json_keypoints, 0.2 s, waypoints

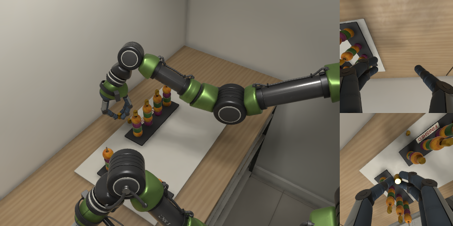R 758 -27 195, 0 0 -100, -65 -76 0, 8, tips 0 -12 145, 12 14 147, -12 11 147. L 604 321 215, 32 -12 -94, 35 94 0, 79, tips 0 49 145, 12 -48 146, -12 -47 146. Base. Camera 300 519 900, 30 -63 -71, -90 -43 0
{"right": {"points": [758.3, -26.8, 314.5, 766.7, -16.1, 194.5, 748.7, -37.3, 194.5], "thumb": [0.0, -12.4, 145.1], "index": [11.5, 14.2, 146.6], "middle": [-11.5, 10.8, 146.5]}, "left": {"points": [565.1, 335.4, 327.3, 621.3, 367.6, 214.8, 586.6, 274.9, 214.5], "thumb": [0.0, 48.6, 145.3], "index": [11.5, -47.5, 146.5], "middle": [-11.5, -47.3, 146.4]}, "base": [0.0, 0.0, 0.000]}

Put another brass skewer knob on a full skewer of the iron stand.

{"right": {"points": [750.2, 41.5, 317.6, 756.4, 49.8, 197.6, 743.4, 34.5, 197.5], "thumb": [0.0, -7.1, 143.3], "index": [11.5, 9.1, 145.3], "middle": [-11.5, 6.8, 144.7]}, "left": {"points": [565.7, 334.9, 327.6, 621.9, 367.8, 215.2, 587.1, 274.5, 214.5], "thumb": [0.0, 48.9, 145.2], "index": [11.5, -47.9, 146.5], "middle": [-11.5, -47.7, 146.4]}}
